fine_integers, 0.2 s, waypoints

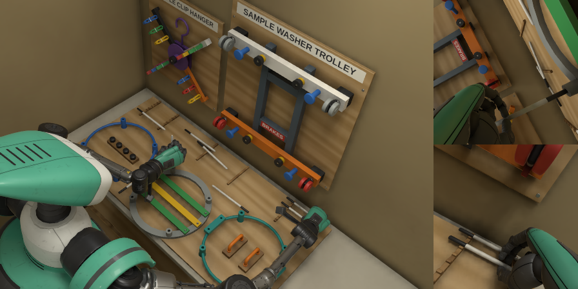R 714 -340 849, 25 22 -94, 97 0 26, 9, tips 16 37 123, 23 61 124, 6 61 124, -10 40 65, -21 40 58. L 543 147 980, 66 73 -19, -75 66 -5, 0, tips 18 -37 106, 20 -54 108, 7 -45 63, -10 -43 56, -22 -42 51. Base. Camera -187 -659 2204, 51 43 -75, 69 -73 6
71390,-34033,84935,21388,21987,5299,907,1574,3682,12251,2317,6073,12404,631,6106,12390,-989,4010,6453,-2133,3951,5813,54283,14722,98033,-7770,16167,5683,0,1804,-3688,10633,1997,-5360,10821,663,-4547,6255,-1018,-4317,5570,-2233,-4231,5084,0,0,0

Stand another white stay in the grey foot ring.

71382,-34019,84927,21381,21984,5302,289,1610,4321,12035,2278,5682,12330,631,5701,12264,-992,4009,6282,-2133,3951,5691,54296,14706,97366,-7752,16191,5691,32,1907,-4262,10402,2038,-4859,10519,662,-4555,6257,-1028,-4331,5544,-2198,-4238,5095,4,-4,0
